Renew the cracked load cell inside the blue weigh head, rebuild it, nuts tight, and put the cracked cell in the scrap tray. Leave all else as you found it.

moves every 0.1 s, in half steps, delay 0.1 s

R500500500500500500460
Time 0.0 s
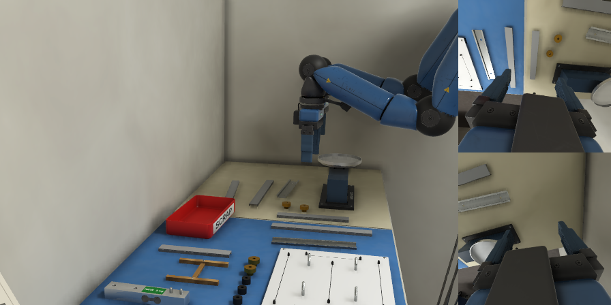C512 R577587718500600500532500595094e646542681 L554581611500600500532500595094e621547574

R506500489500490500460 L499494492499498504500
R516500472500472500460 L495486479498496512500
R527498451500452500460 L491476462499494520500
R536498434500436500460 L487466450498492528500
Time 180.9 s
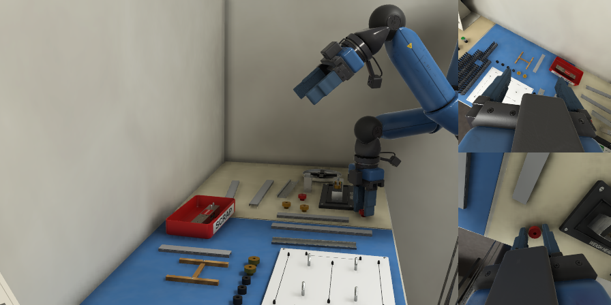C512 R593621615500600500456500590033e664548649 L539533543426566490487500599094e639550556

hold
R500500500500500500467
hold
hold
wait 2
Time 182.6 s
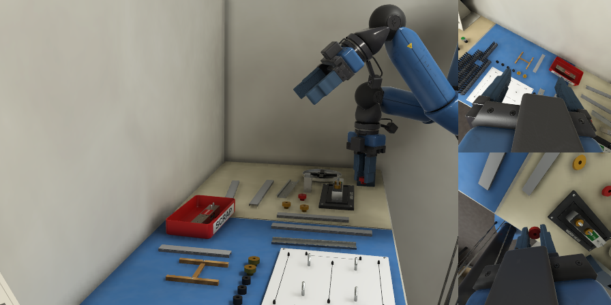C512 R592597618499600499435500576024e665548651 L539533543425566490487500599094e639550556

R485486534502408500500
R483496534500408502500
R483500534500408500500
R485500534500408500500
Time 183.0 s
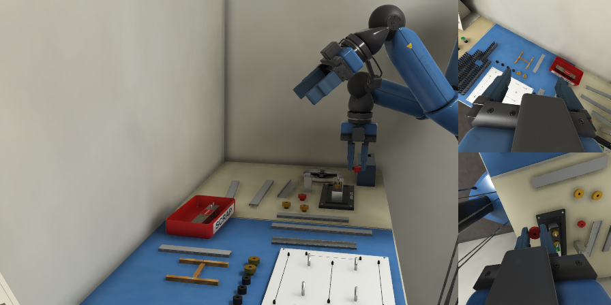C512 R588592625500600500402500519024e663548652 L539533544426566490487500599094e639550556

R485500534500408502500
R483500534502408502500
R483500534502406500500
R483500534500406500500
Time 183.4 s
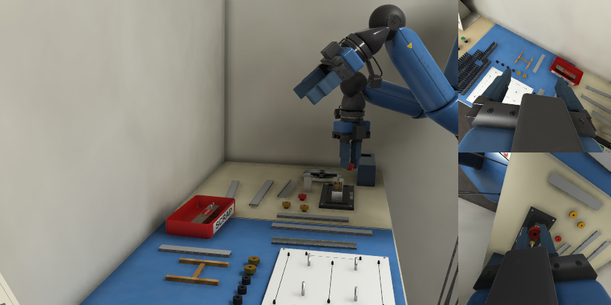C512 R585593633500600500413499451024e661548653 L539533544426566490487500599094e639550556

R485500534500408500500
R485502532502412502500
R488514527502426502500
R491528519500444500500
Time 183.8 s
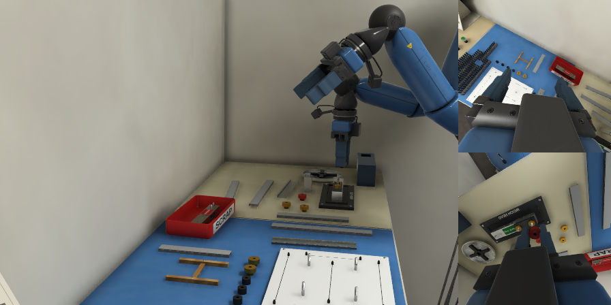C512 R581593640500600500464500407024e659547655 L539533544426566490487500599094e639550556

R494540511500466500500
R497542506500484500500
R502526502500494500500
hold
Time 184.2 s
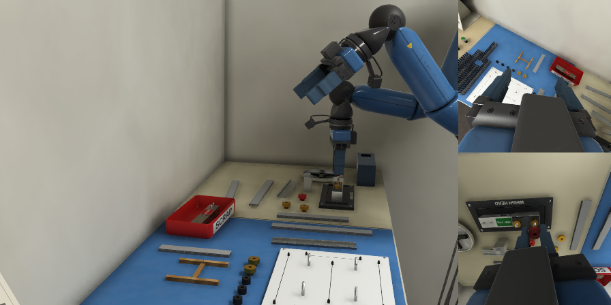C512 R580601643500600500492500400024e659547656 L539533544426566490487500599094e639550556

hold
hold
R500500500
hold
hold
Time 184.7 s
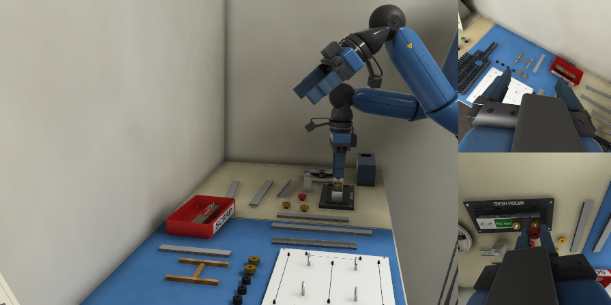C512 R580602643500600500493500400024e659547656 L539533544426566490487500599094e639550556

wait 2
R500504500
R498510498
R498514498
R500514500
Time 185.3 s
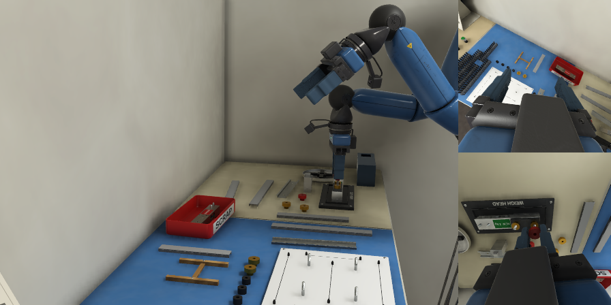C512 R580603643500600500493500400024e659547656 L539533544426566490487500599094e639550556

R500512500
R500518500
hold
R500518502
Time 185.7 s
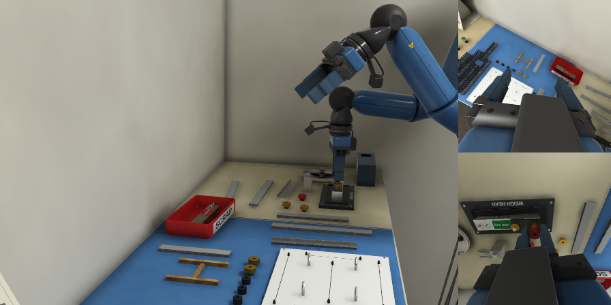C512 R580605643500600500493500400024e658547656 L540532543425566490487500599094e639550556

hold
hold
R498502500500544502500
R498502502500590502500
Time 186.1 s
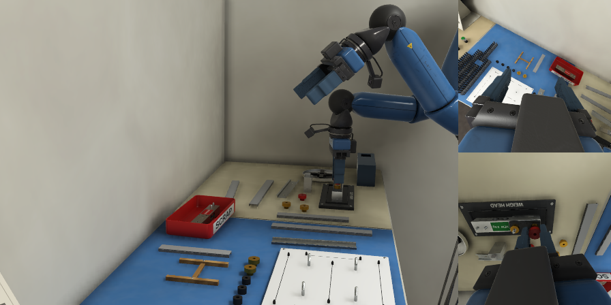C512 R580606643500600500489500401024e659547656 L539532543425566490487500599094e639550556

R498502502500606500500
R500500502500608500500
R500500502500610500500
R500500502500610500500
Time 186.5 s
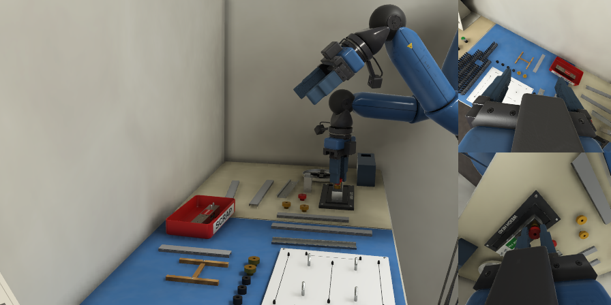C512 R580606643500600500421500438024e659547656 L539533543426566490487500599094e639550556

R500500502500608502500
R500500502500608502500
R500500502500608500500
R502500502500606500500
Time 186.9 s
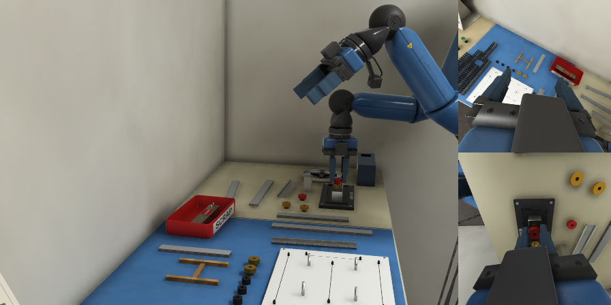C512 R580606643500600500401500515024e659547656 L539533543426566490487500599094e639550556

R502500502500606502500
R502500500500608500500
R502500500500608500500
R502500500500608500500
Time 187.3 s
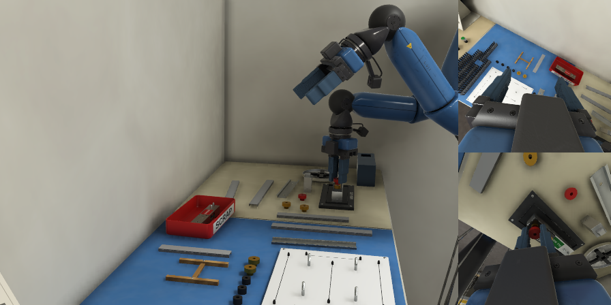C512 R580606643500600500443500582024e659547656 L539533543426566490487500599094e639550556

R502500500500606500500
R502500500500606500500
R502500500498608500500
R502500498498608500500
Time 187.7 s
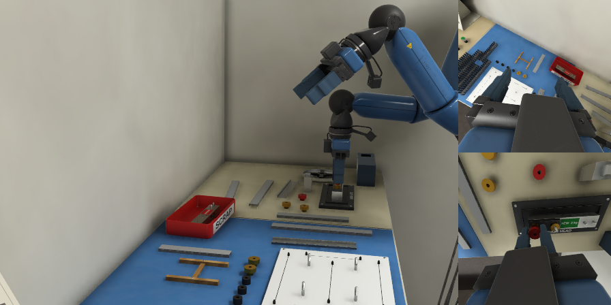C512 R580606643499600500520500598024e659547656 L539533544426566490487500599094e639550556

R502500498500608500500
R502500498498608500500
R502500498498606502500
R500500498500606500500
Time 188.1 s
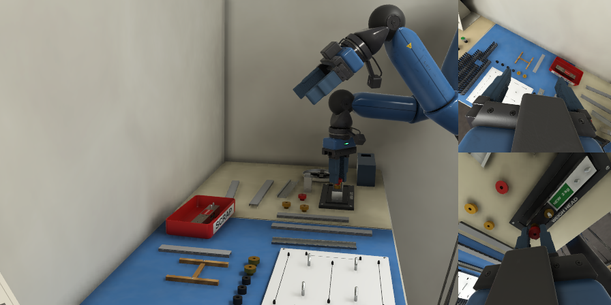C512 R580606643500600500585500552024e659547656 L539533544426566490487500599094e639550556

R500500498500608500500
R500500498498608502500
R500500498498608502500
R500500498500600500510
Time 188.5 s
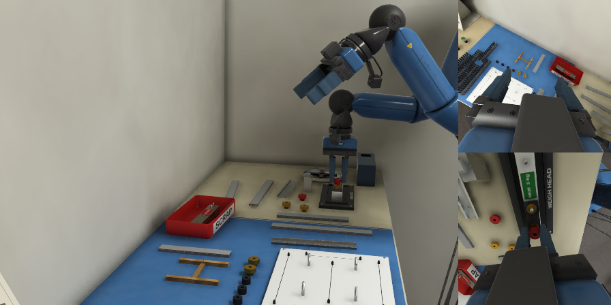C512 R580606643500600500599500484024e659547656 L539533544426566490487500599094e639550556

R500500498500562500507
hold
hold
hold
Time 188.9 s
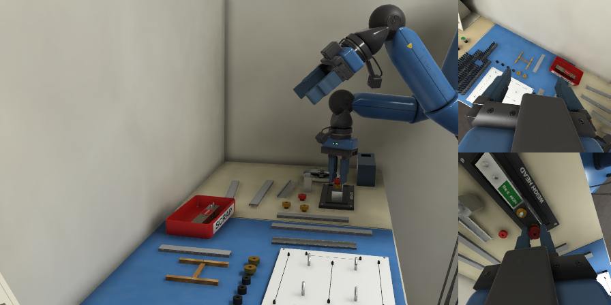C512 R580606643500600500580500440024e659547656 L539533544426566490487500599094e639550556

R498498500500500500500
R498498500500494500500
R500500500500456500500
R500500500500414500500
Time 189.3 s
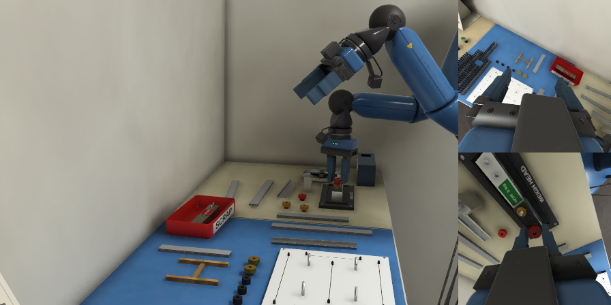C512 R580606643500600500584500445031e659547655 L539533543426566490487500599094e639550556

R500500502500396500500
R500498502500394500500
R502498500500394500500
R500500500500394500500
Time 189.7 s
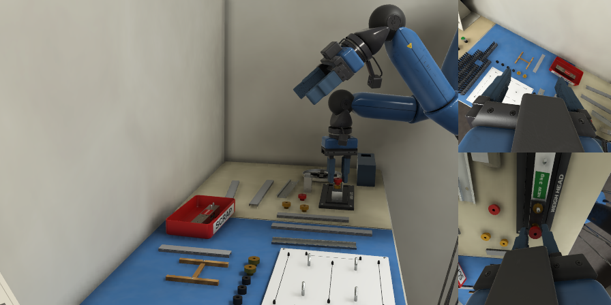C512 R580606643500600500598500519031e659547656 L539533544426566490487500599094e639550556

R500500500500394500500
R500500500500394500500
R502500500500394500500
R500500500500394500500
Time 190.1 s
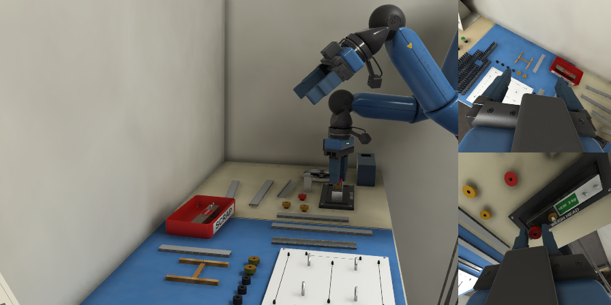C512 R580606643500600500554500584031e659547656 L539533544426566490487500599094e639550556

R500498500500394500500
R500498500502394500500
R500500500502394500500
R500500500500394500500
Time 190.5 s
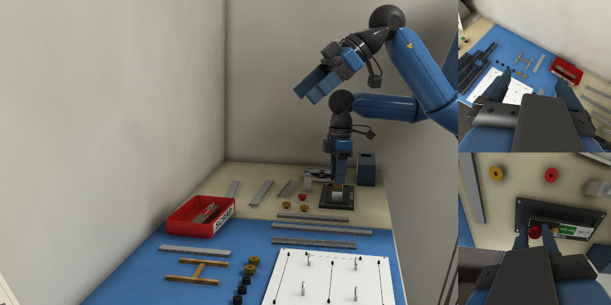C512 R580606643500600500477500597031e659547656 L539533544426566490487500599094e639550556

R500500500500394500500
R502500500500394500500
R502500500500394500500
R500498500500394500500
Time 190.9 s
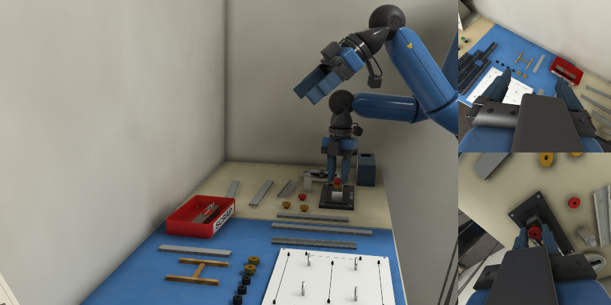C512 R580607643500600500414500551031e659547656 L539533544426566490487500599094e639550556

R500498500500394500500
R500500500502394500500
R500500500502394500500
R500500500500394500500
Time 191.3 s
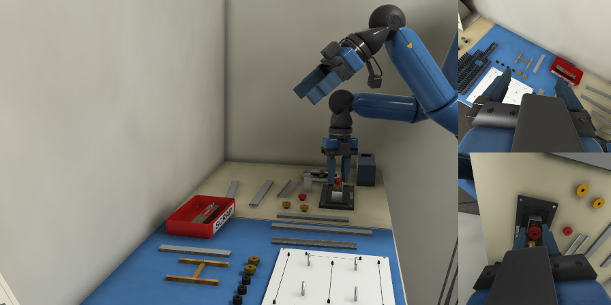C512 R580606643500600500404500473031e659547656 L539533544426566490487500599094e639550556

R500500500500394500500
R502500500500394500500
R502498500500394500500
R500498500500400500500
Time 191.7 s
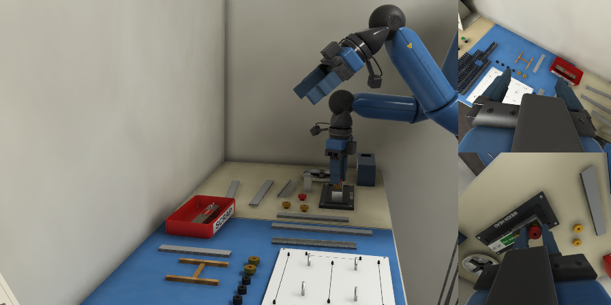C512 R580606643500600500452500412031e659547656 L539533544426566490487500599094e639550556

R500500500500438500500
hold
R500500500500498500500
R500500500500500500469
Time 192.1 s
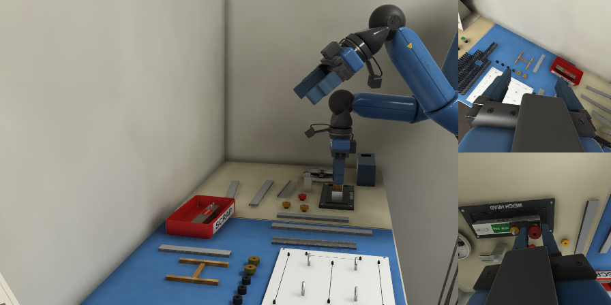C512 R580606643500600500488500401031e659547656 L539533544426566490487500599094e639550556

hold
hold
hold
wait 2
R500498500500548500500
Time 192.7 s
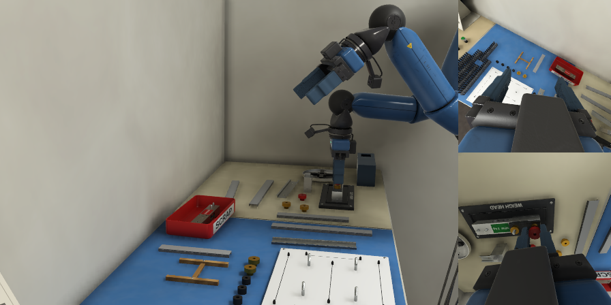C512 R580607643500600500488500401025e659547656 L539533544426566490487500599094e639550556

R500498500500598500500
R500498500500614500500
R500498500500616500500
R500498500500616500500
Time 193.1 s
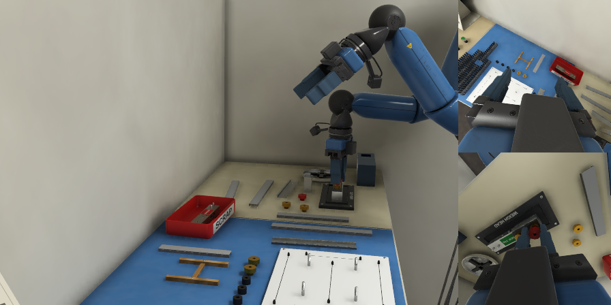C512 R580607643500600500436500423025e659547656 L539533544426566490487500599094e639550556

R500498500500616502500
R500498500500618502500
R502498500500618500500
R502498500500616502500
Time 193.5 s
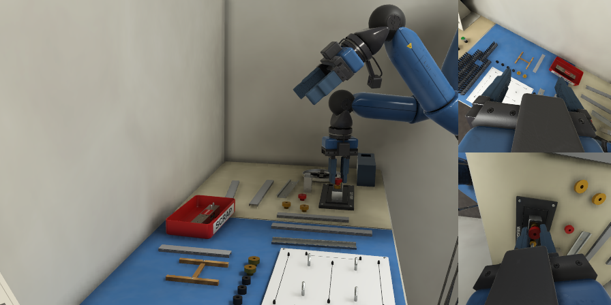C512 R580607643500600500400500501025e659547656 L539533544426566490487500599094e639550556

R502498500500616502500
R502498500500616500500
R502498500500616502500
R502500500500616502500
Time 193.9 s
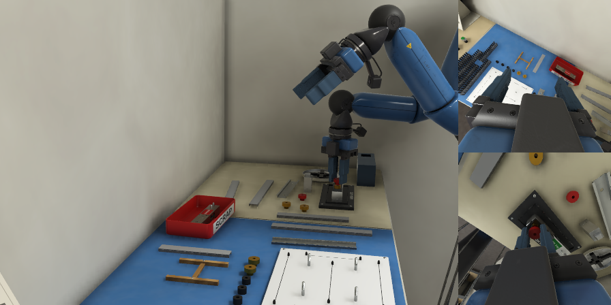C512 R580607643500600500437500578025e659547656 L539533544426566490487500599094e639550556

R502500500500616500500
R502500500500616500500
R502500500500616500500
R502500500498616500500
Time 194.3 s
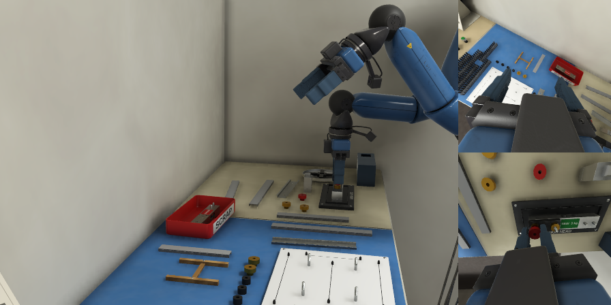C512 R580607643500600500520500598025e659547656 L539533543426566490487500599094e639550556

R502500500500618500500
R502500500500618500500
R500500500498616502500
R500500500500616500500
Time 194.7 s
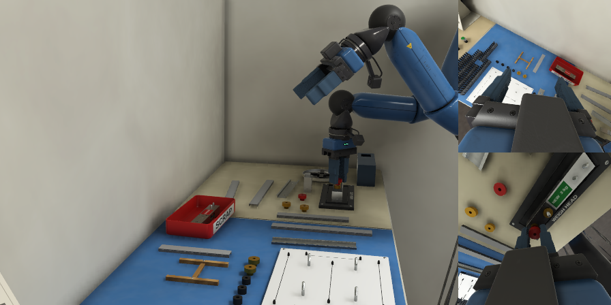C512 R580607643500600500588500547025e659547656 L539533543426566490487500599094e639550556

R500500500500616502500
R500500500500616502500
R500500500500608502510
R500500500500568502507
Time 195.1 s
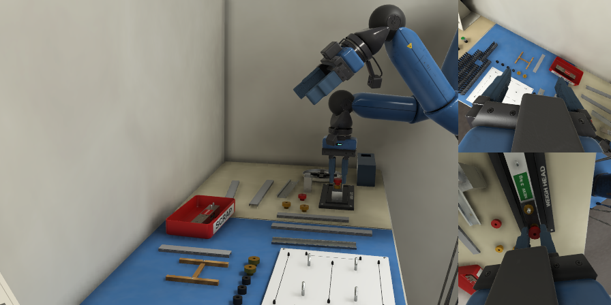C512 R580607643500600500596500472025e659547656 L539533544426566490487500599094e639550556

hold
hold
R500500500500500500500
R500498500
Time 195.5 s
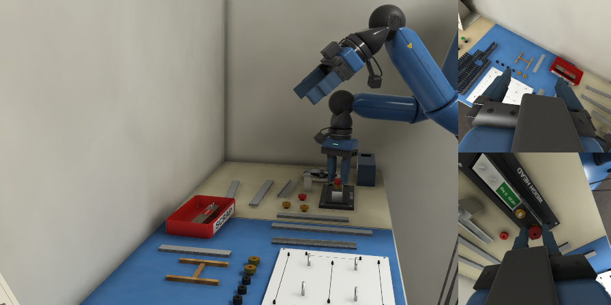C512 R580607643500600500577501436032e659547656 L539533544426566490487500599094e639550556

R500498500500492500500
R500500500500452502500
R500500500500408500500
R502498500500388500500
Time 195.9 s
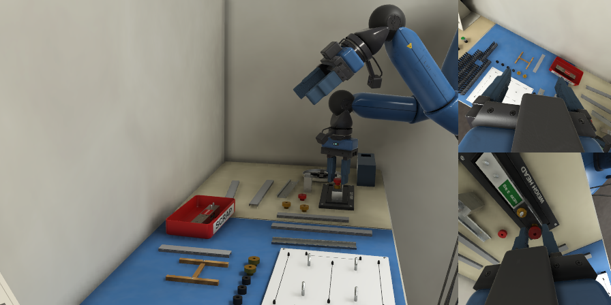C512 R580607643500600500581500441032e659547656 L539533544426566490487500599094e639550556

R500498500500386500500
R500500500500386500500
R500500500500384500500
R500500500500384500500
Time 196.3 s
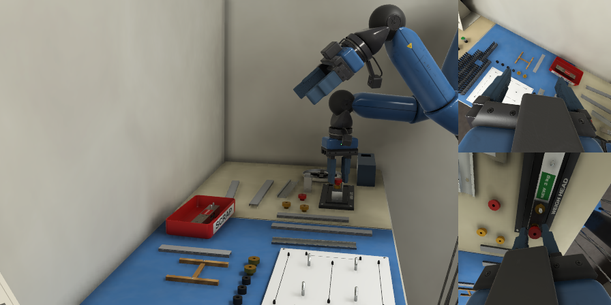C512 R580607643499600500595501531032e659547656 L539533544426566490487500599094e639550556

R500500500502386500500
R500500500502386500500
R502500500500384500500
R500498500500384500500
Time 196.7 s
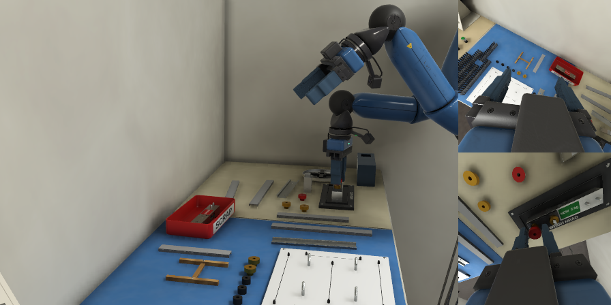C512 R580607643499600500538500593032e659547656 L539533544426566490487500599094e639550556

R500498500500386500500
R500500500500386500500
R500500500502384500500
R500500500502384500500
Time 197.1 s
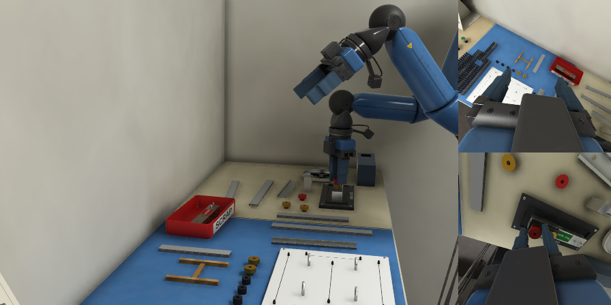C512 R580607643500600500453500588032e659547656 L539533544426566490487500599094e639550556

R500498500500386500500
R500498500500386500500
R500500500500384500500
R502500500502384500500
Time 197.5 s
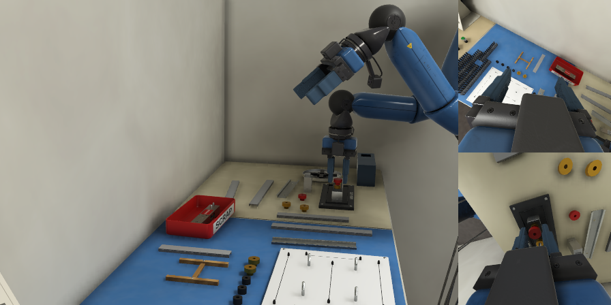C512 R580607643500600500402500521032e659547656 L539533543426566490487500599094e639550556

R500500500502386500500
R500500500500386500500
R500500500500386500500
R502498500500384500500
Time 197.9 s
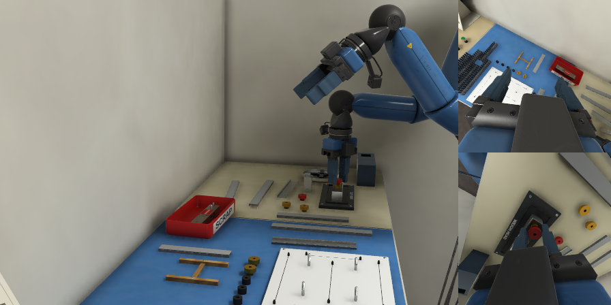C512 R580607643500600500421500438032e659547656 L539533544426566490487500599094e639550556

R500498500500392500469
R500500500500434500500
R500500500500476500500
hold
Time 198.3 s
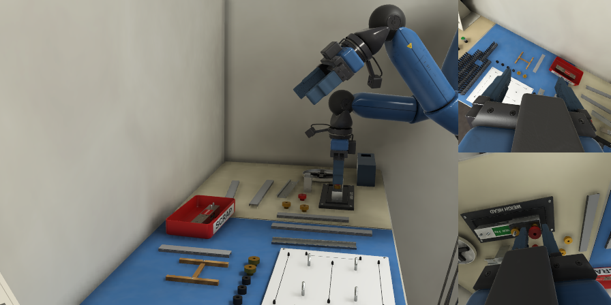C512 R580607643500600500479500402032e659547656 L539533544426566490487500599094e639550556

hold
hold
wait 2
R500500500500550500500
R500500500500598500500
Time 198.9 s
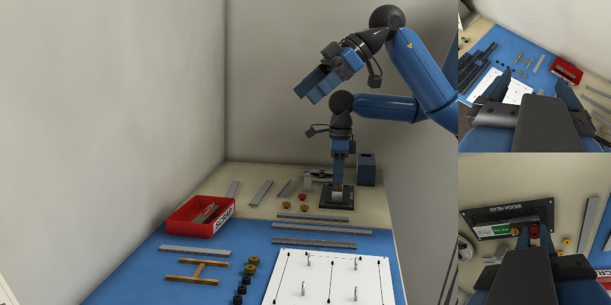C512 R580607643500600500483500401023e659547656 L539533544426566490487500599094e639550556

R500500500500614500500
R500500500500616500500
R500500500500616500500
R502500500500616500500
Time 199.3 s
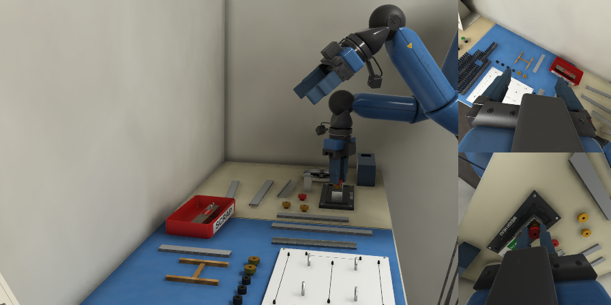C512 R580607643500600500418500443023e659547656 L539533544426566490487500599094e639550556

R502500500500618500500
R502500500500618500500
R502500500500616502500
R502500500500616502500
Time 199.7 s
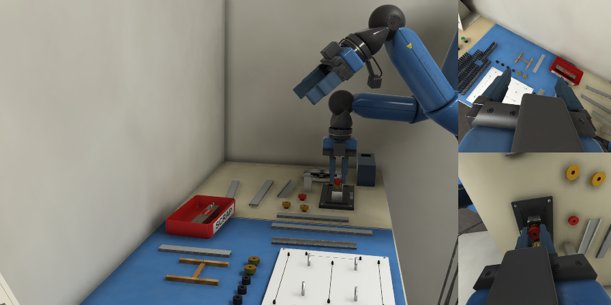C512 R580607643500600500404500528023e659547656 L539533543426566490487500599094e639550556

R502500500500616500500
R502500500500616500500
R502500500500616502500
R502500500500616502500
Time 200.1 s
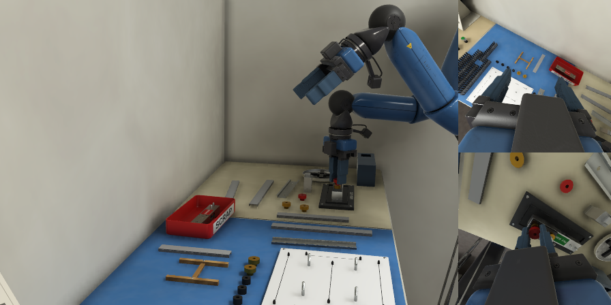C512 R580607643500600500460500592023e659547656 L539533543426566490487500599094e639550556

R502500500498616500500
R502500500498616500500
R502500500498618500500
R502500500498618500500
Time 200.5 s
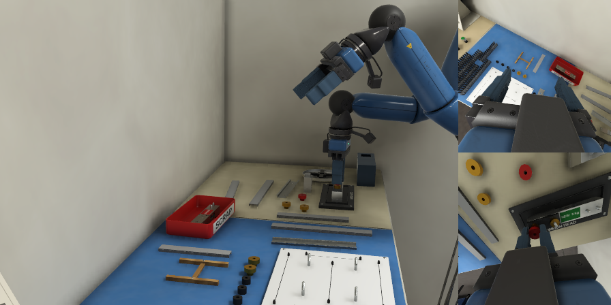C512 R580607643500600500545500589023e659547656 L539533543426566490487500599094e639550556

R502500500498616502500
R502500500500616502500
R502500500500616500500
R500500500500616500500
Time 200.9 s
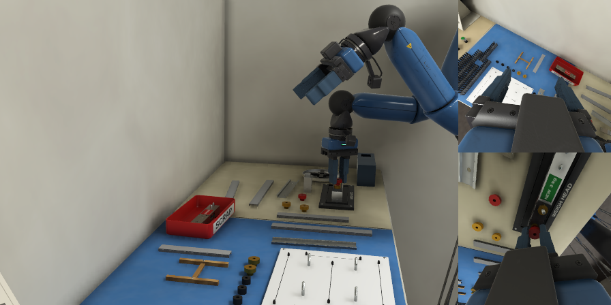C512 R580607643500600500598500521023e659547656 L539533543426566490487500599094e639550556

R500500500500616502500
R500500500500610502510
R500500500500568502508
R500500500500524502500
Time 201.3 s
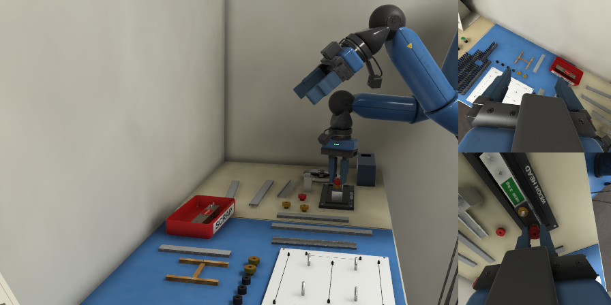C512 R580607643500600500580500440023e659547656 L539533544426566490487500599094e639550556

hold
hold
hold
R500500500500492500500
